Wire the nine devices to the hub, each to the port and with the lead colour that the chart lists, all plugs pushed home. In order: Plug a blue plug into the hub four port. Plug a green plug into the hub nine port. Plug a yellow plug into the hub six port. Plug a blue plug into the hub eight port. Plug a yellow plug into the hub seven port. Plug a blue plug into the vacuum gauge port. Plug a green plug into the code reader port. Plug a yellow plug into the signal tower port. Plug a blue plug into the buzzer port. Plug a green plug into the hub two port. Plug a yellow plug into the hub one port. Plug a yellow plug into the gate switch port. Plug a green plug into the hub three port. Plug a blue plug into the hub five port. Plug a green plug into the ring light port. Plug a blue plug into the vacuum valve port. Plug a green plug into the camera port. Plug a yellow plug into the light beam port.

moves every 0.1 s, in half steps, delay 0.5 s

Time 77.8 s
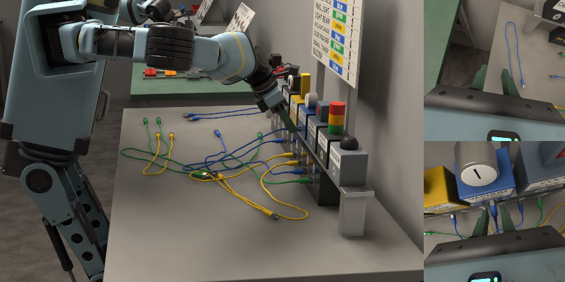C519 R552629637552585506511500401026e476563575 L483617801556583506510500401033e384570834

R443468502501498502500
R452492515501492502500
R465516548500480500500e507498507
R474530583499466498520e528502527
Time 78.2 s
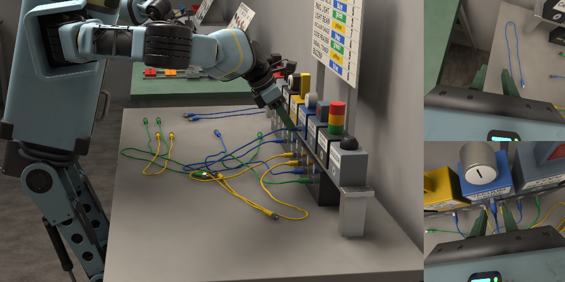C519 R550627637552585506511500401033e475561573 L483617801555583506510500401033e384570834

R485536609499458498500e544510547
R491538619500454500500e549514558
R495538622502452499500e549516566
R494544620502452499500e547520570
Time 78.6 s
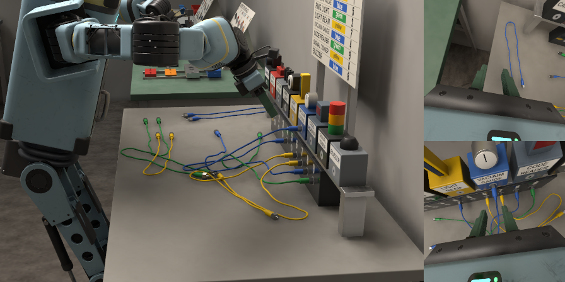C519 R537618637552585508514500401033e469559567 L483617801556583506510500401033e384570834

R494542620502452499500e545522573
R495540622502450499500e541522581
R498548618502452499500e536528585
R500552614503456498500e532534590
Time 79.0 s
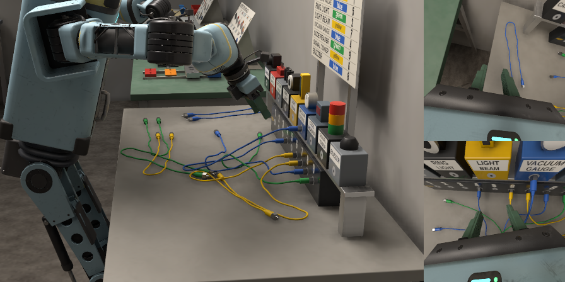C519 R533625659549585522542500409053e478560577 L483617801556583506510500401033e384570834

R499566595502466499500
R502570571502474499500
R505562543502486499500
R505550518
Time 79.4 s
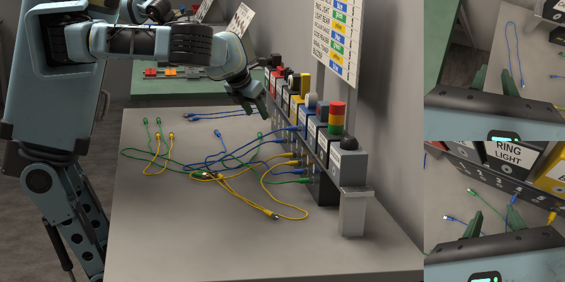C519 R532635685537584539572500430053e488565593 L483617801555583506510500401033e384571834

R505530504
R503512501
R500502500500500500500
hold
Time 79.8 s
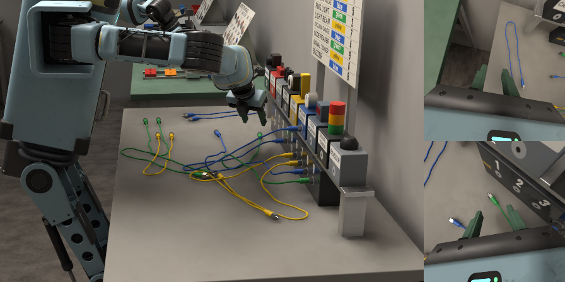C519 R532648707526583549588500452053e493574611 L483617801555583506510500401033e384571834

R503500501
R508506512500498500500
R515516526
R515526526499498498500
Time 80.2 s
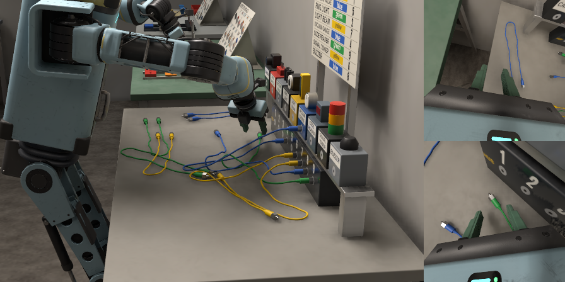C519 R532655709526583550589500454053e493579615 L483617801556583506510500401033e384570834

R510532518499498498500
R504524507
hold
hold
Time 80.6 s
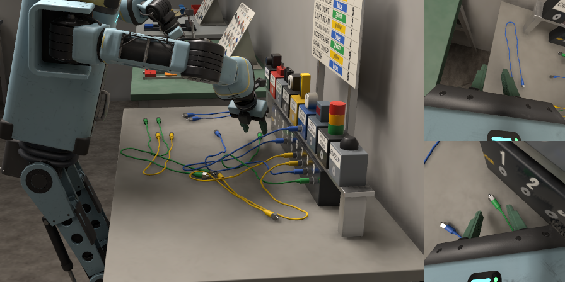C519 R533655710525583550589500454053e493579616 L483617801556583506510500401033e384570834

R500502500500500500460
R500502500500500500460
R503502498500500500460
R505502497500500500470
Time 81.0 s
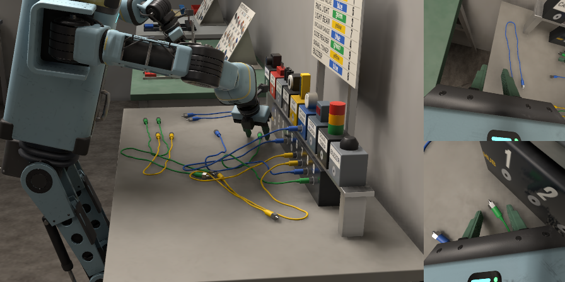C519 R535661714525583550590500456053e493583622 L483617801555583506510500401033e384570834

hold
hold
hold
hold
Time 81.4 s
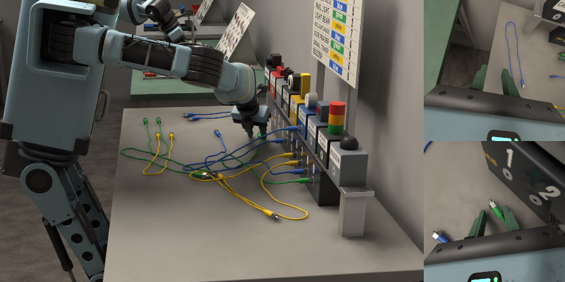C519 R535661715525583550590500456030e493584622 L483617801556583506510500401033e384570834

R494474502e505476497
R486444500e507456486
R477408494500502500500e504438471
R469388482500504500500e500428457
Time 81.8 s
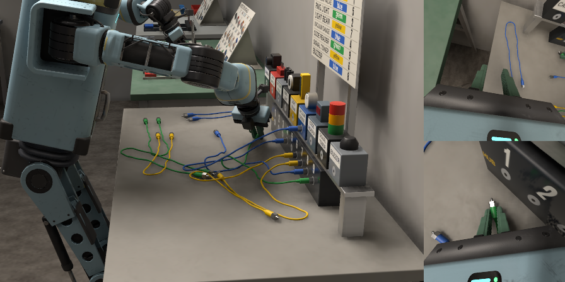C519 R535661714525583550590500456013e493584621 L483617801556583506510500401033e384570834

R471386454500512500500e492424435
R475402420499520503500e483434417
R485434392499530503500e472454401
R491464373498536501500e462472398
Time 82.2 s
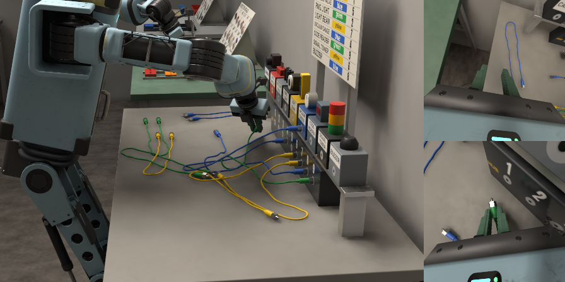C519 R533653714525583550589500455013e494579620 L483617801555583506510500401033e384571834

R496488362498538501500e454488396
R501492362499538503500e447494401
R501498359499540503500e442500407
R501498359498540501500e435502411
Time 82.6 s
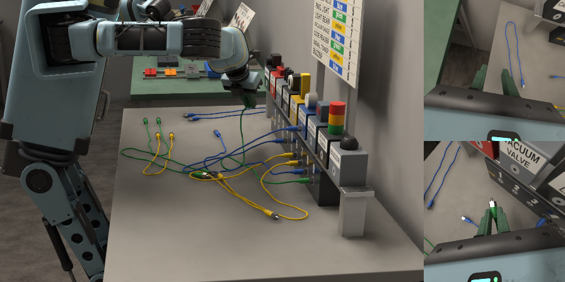C519 R528630701531583547584500445013e492564606 L483617801556583506510500401033e384570834

R501498359498540501500e429504417
R501498362498538504500e427506424
R501498362498538504500e424508431
R506498363498538501500e427508443
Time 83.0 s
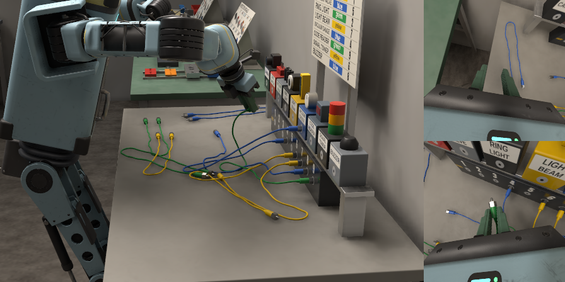C519 R527627672542584536565500424013e482560583 L483617801556583506510500401033e384570834

R525500369498538501500e439508457
R546506386499534503500e469506480
R573510422498524501500
R588516462498514501500
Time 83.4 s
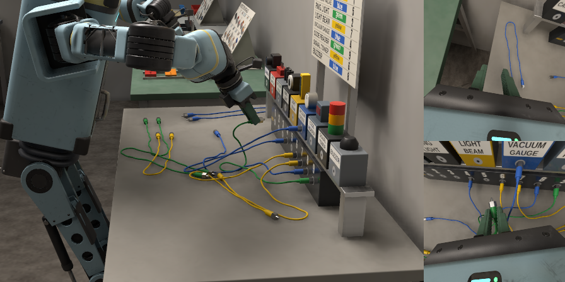C519 R528626641549585521540500408013e467561565 L483617801556583506510500401033e384570834

R580510489
R556508501
R528502505
hold
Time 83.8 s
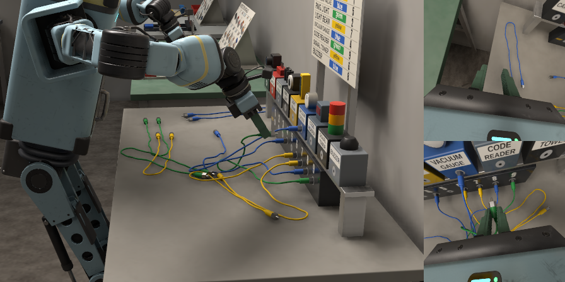C519 R535627614551585508514500401013e454562555 L483617801556583506510500401033e384570834

R501500502
hold
R500500500
R500500500
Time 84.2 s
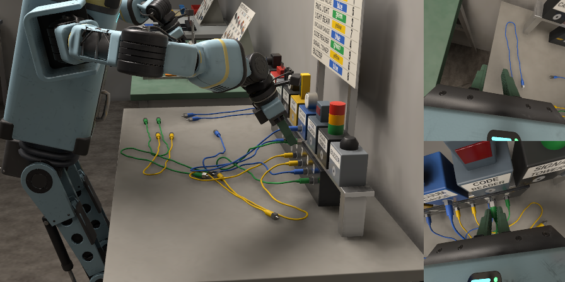C519 R550629612551586505510500401013e463563561 L483617801555583506510500401033e384571834

R503500498502500499500
R509500496
R516500499
R518500502
R517500500499500498500
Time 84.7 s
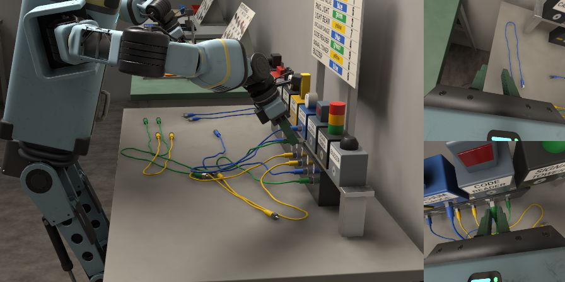C519 R550629612552586505510500401013e464563562 L483617801556583506510500401033e384571834

R514498500
hold
R510498500
hold
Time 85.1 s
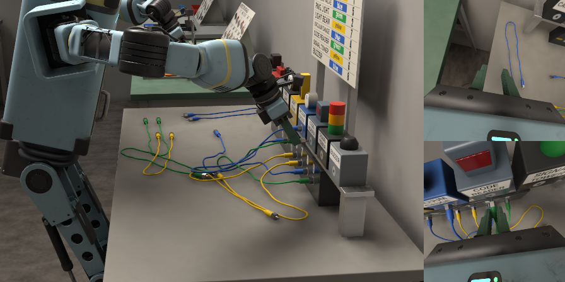C519 R552629612552585506510501401013e464563562 L483617801556583506510500401033e384571834

hold
R514498500e507492507
R520498501
R524498500
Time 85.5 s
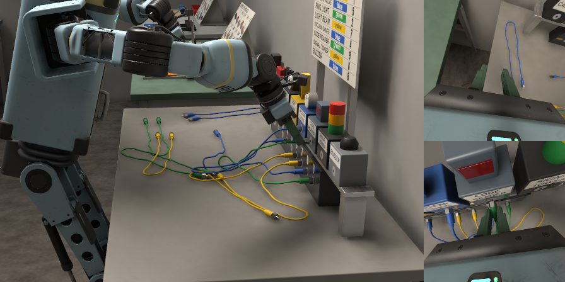C519 R554629612552585506511500401013e466563564 L483617801556583506510500401033e384571834

R527498501
hold
hold
R509498499
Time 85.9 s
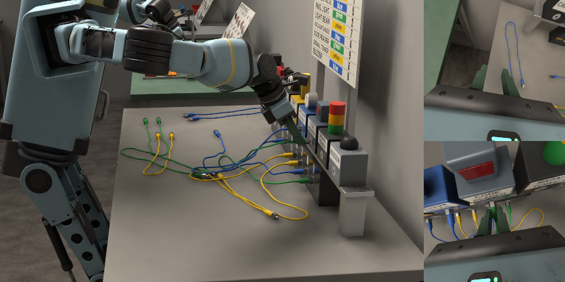C519 R555629612551586505510500401013e466562564 L482617801556583506510500401033e384571834

R499498498
R497498499
R497498499
hold
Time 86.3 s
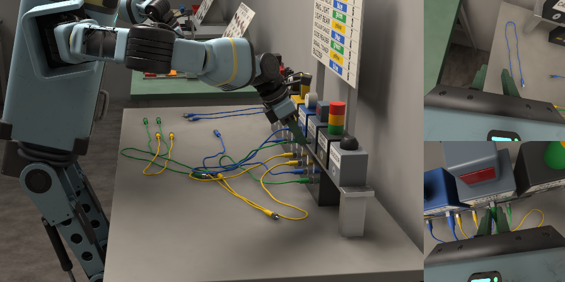C519 R556629612551586505510500401013e468562565 L482617801556583506510500401033e384570834

hold
R500500500
hold
hold
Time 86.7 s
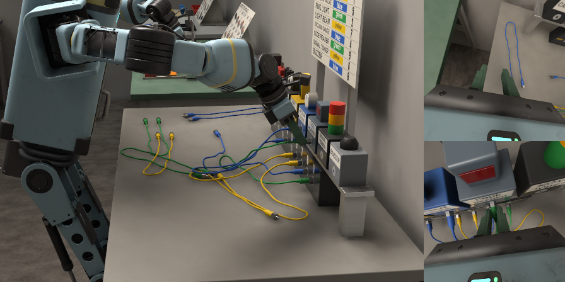C519 R556629612552585505510500401013e467562564 L483617801555583506510500401033e384570834

hold
R497500499500500500513
hold
hold
hold
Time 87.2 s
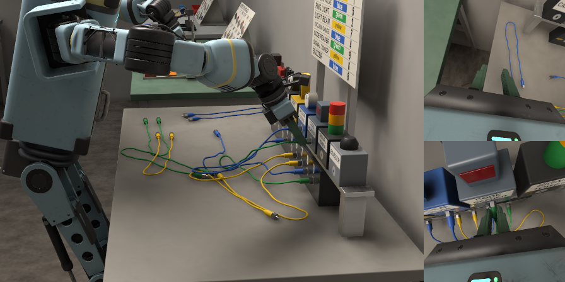C519 R556629612553585506510500401013e467562564 L483617801556583506510500401033e384570834

R500498500500500500507
R490484500
R474464498
R456450496
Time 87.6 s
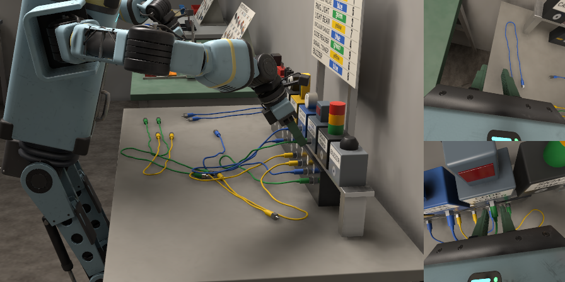C519 R555629612553585506510500401026e466562564 L483617801556583506510500401033e384570834

R442450493
R442470489500506500500
R449496482500514500500
R456524464500534500500
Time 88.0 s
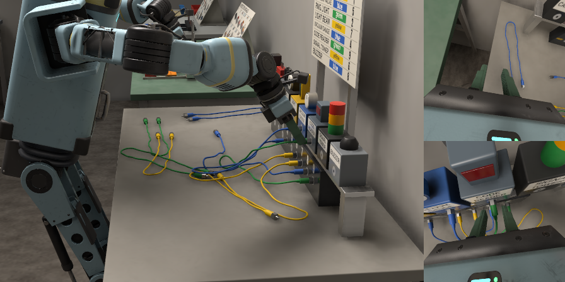C519 R554627612553585506510500401033e465562563 L483617801555583506510500401033e384570834

R459546443502558499500e483512490
R464558433501572497500e495512496
R471560428498576497500e507516503
R474568426499580498500e519520511
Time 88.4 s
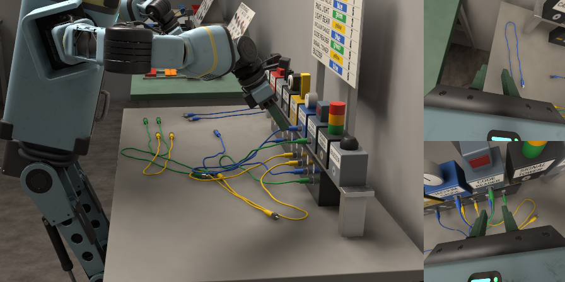C519 R542619610553585504507500400033e457560557 L483617801556583506510500401033e384570834

R476576425499578498500e523522513
R482582435499562498500e525526515
R491582451499544498500e527528518
R499568470499524498500e523524516
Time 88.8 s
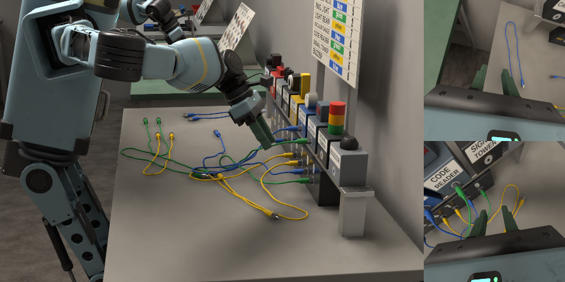C519 R533629597551584481464500407033e452563554 L483617801556583506510500401033e384570834

R503550486
R502528496
R502508499500500500500
hold
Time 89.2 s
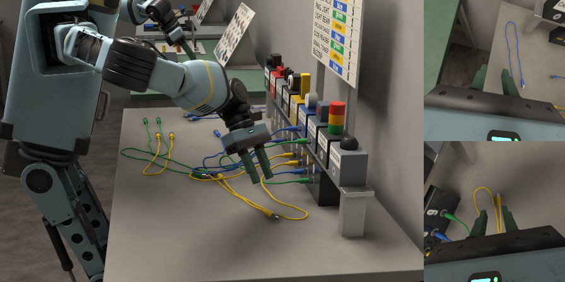C519 R529646582535583457423500437033e457568557 L483617801555583506510500401033e384570834

hold
hold
hold
hold
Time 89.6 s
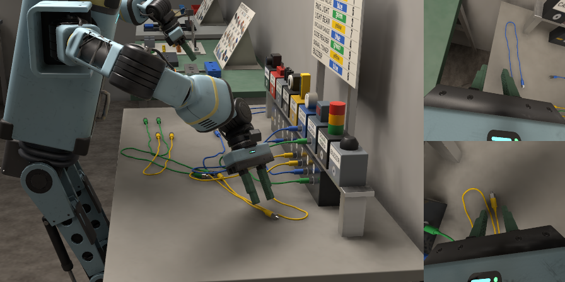C519 R529655579533583455418500442033e460572559 L483617801556583506510500401033e384571834

hold
hold
R509500484498500501490
R518502469
R520504465
R518504469
R511502481
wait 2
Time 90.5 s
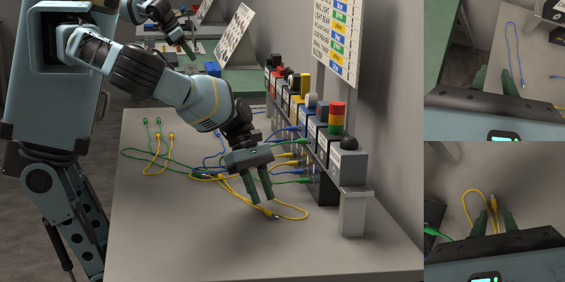C519 R530655578532583454418500442029e460572559 L483617801556583506510500401033e384571834

hold
R499502498
R500506500
R500510500
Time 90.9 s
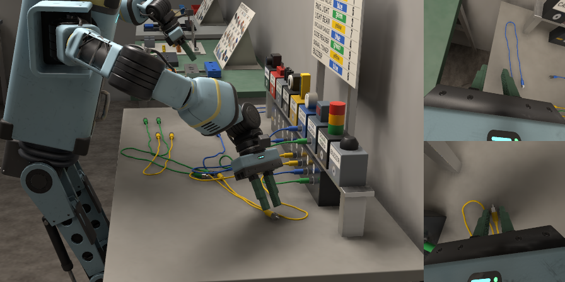C519 R534656572532583454418500442023e460573559 L483617801556583506510500401033e384571834

R500512500
R500512500
R500512500
R500512500
R500512500
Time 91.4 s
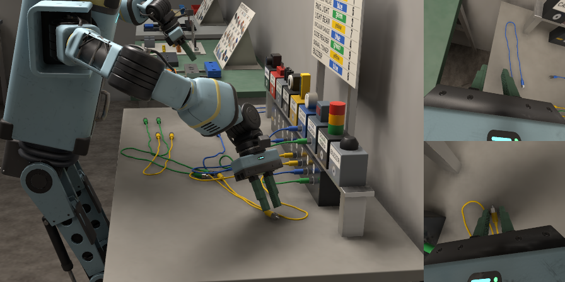C519 R534656572532583454418500442023e460573559 L483617801556583506510500401033e384571834

R501510502
R501510502
R500510500
R500500500
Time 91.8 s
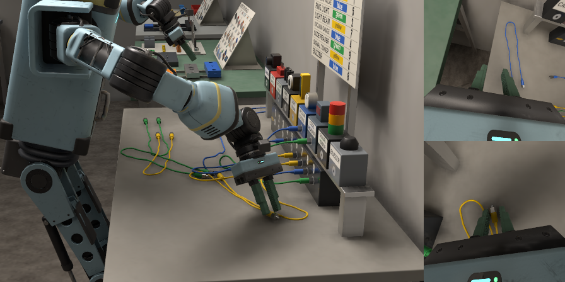C519 R534659572532583454418500442023e461574560 L483617801556583506510500401033e384571834

hold
hold
hold
hold
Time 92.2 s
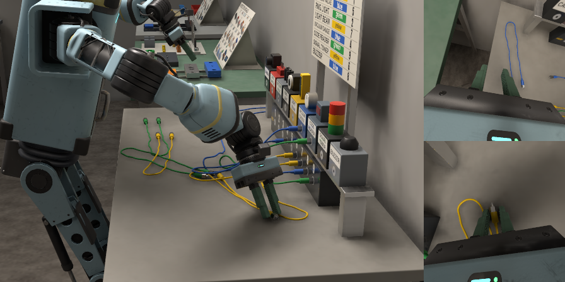C519 R534661572532583454418500443022e461575560 L483617801556583506510500401033e384571834

hold
R504500502500498500510
R506500506
R499500513
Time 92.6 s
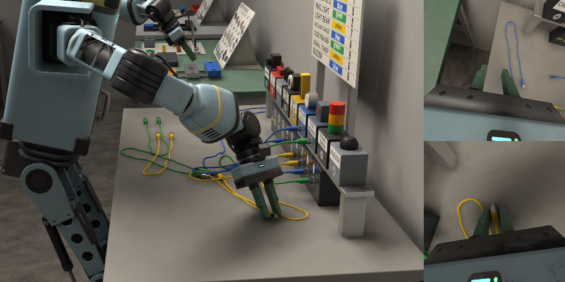C519 R534661572532583454418500442023e461575560 L483617801555583506510500401033e384571834

R490500517
R491498511
hold
R500500500
R500502500500500500467
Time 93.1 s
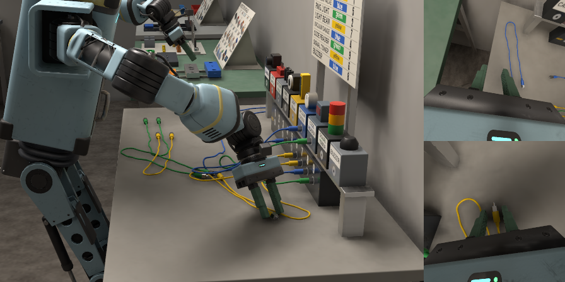C519 R535661573532583454419500442033e462575560 L483617801556583506510500401033e384571834

hold
R500500500
hold
hold
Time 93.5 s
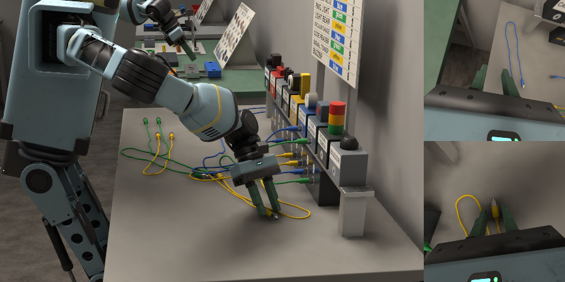C519 R533661575532583454419500442033e462575560 L483617801556583506510500401033e384571834

hold
hold
hold
hold
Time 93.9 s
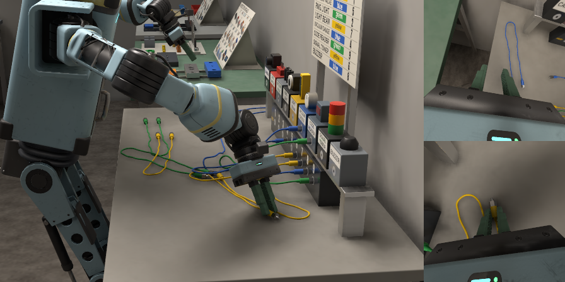C519 R533661575532583454419500442013e462575560 L483617801556583506510500401033e384571834

hold
R499476496
R495452486500498500500
R489438455502490499500
R478440418501482502500
R473450393501474502500
R472462381500470500500
R471468379500470500500
R471470386500470500500
